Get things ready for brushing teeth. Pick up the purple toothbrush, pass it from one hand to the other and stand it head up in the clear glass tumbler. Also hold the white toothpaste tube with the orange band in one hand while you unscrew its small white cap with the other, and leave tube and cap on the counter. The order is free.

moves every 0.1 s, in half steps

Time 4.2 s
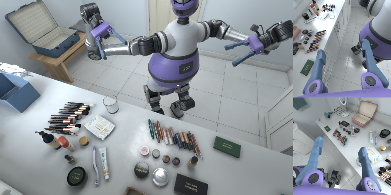C550 R463601400553548430416541465100e412645468 L598618411417556502496491599100e676638462

hold
R500494500 L500494500
R500480500e500482500 L500482500e500482500
R500464500e500464503 L500464500e500464500
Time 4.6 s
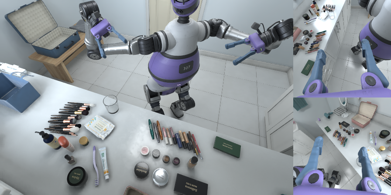C550 R463597399553548430416541465100e412644467 L598615411417556502497491599100e676636462

R500454500e500454497 L500454500e500456500
R500452500e500454494 L500452500e499454498
R500456500e500456500 L500454500e500454500
R500466500e501460510 L500464500e504460502
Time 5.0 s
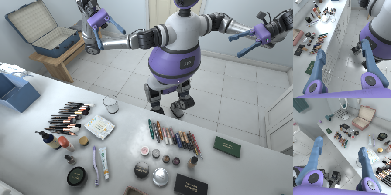C550 R463587400553548430416541465100e412633466 L598604411417556502496491599100e676626462

R500480500e501478510 L500482500e503478503
R500494500 L500496500
hold
hold
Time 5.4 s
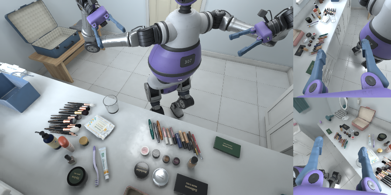C550 R463586400553548430416541465100e412631468 L598603411417556502496491599100e676623462

hold
R500500500502500499460
R499506496506504495460
R497512487511510491460
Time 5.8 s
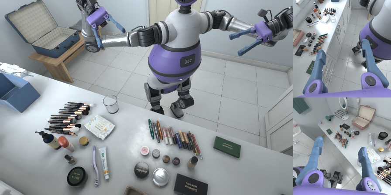C550 R463587399553549431416545468094e412630468 L598603411417556502496491599100e676623462

R496522477518516487500
R494532468522520483460
R491538463523522480477
R490540461523522480500
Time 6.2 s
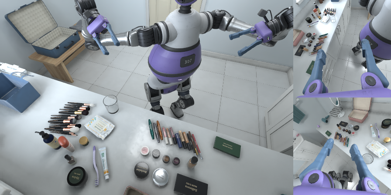C550 R461593393550553431419558486048e412629471 L598603411417556502496491599100e676623462

R491542460523522480500
R491542460524522482500
R491542460524522482500
R490540458521524482500
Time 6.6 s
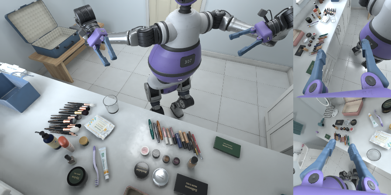C550 R459604382546559434430570514037e412627472 L598603411417556502496491599100e676623462

R490542458521524482500
R491542460521524482500
R491542460521526482500
R490540458520526483500
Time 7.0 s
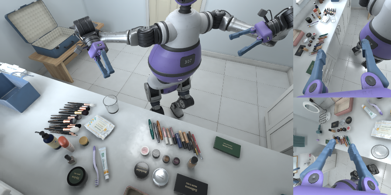C550 R457613373542564435446575538037e412624471 L598603411417556502496491599100e676623462

R491540460520526483500
R491542460520526483500
R491542460520526483500
R490542458520526483500
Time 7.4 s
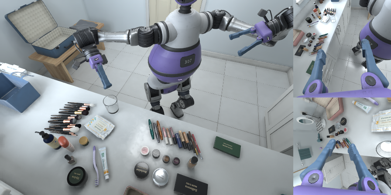C550 R455621365539567437463574556037e412621468 L598603411417556502496491599100e676623462

R491542460520526483500
R491540460518528484500
R491540460518528484500
R490542458518528484500
